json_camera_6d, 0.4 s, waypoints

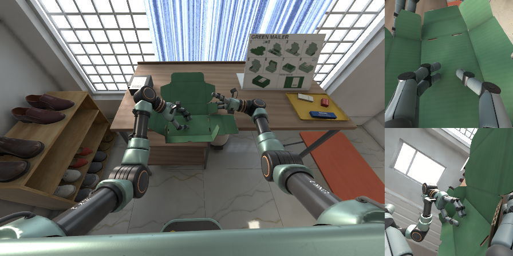R 74 -132 683, -99 -16 1, 0 7 100, 126, tips 0 -102 125, 12 102 128, -12 101 129. L -26 -27 703, 70 42 58, -13 87 -48, 29, tips 0 23 145, 12 -23 147, -12 -22 146. Base. Head -2 52. Camera 1340, 0 -61 -79
{"right": {"position": [0.074, -0.132, 0.683], "rotation": [0.159, -0.985, 0.074, 0.002, 0.075, 0.997], "gripper": 0.126, "thumb": [0.000, -0.102, 0.125], "index": [0.012, 0.102, 0.128], "middle": [-0.012, 0.101, 0.129]}, "left": {"position": [-0.026, -0.027, 0.703], "rotation": [0.705, -0.259, -0.660, -0.127, 0.870, -0.477], "gripper": 0.029, "thumb": [0.000, 0.023, 0.145], "index": [0.012, -0.023, 0.147], "middle": [-0.012, -0.022, 0.146]}, "base": [0.000, 0.000, 0.000], "head": [-0.035, 0.907]}

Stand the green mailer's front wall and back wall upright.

{"right": {"position": [0.074, -0.102, 0.672], "rotation": [-0.055, -0.994, -0.094, -0.026, -0.093, 0.995], "gripper": 0.126, "thumb": [0.000, -0.103, 0.125], "index": [0.012, 0.102, 0.129], "middle": [-0.012, 0.102, 0.128]}, "left": {"position": [-0.026, -0.019, 0.710], "rotation": [0.708, -0.267, -0.654, -0.114, 0.871, -0.479], "gripper": 0.035, "thumb": [0.000, 0.031, 0.147], "index": [0.012, -0.023, 0.147], "middle": [-0.012, -0.019, 0.146]}, "base": [0.000, 0.000, 0.000], "head": [-0.035, 0.909]}
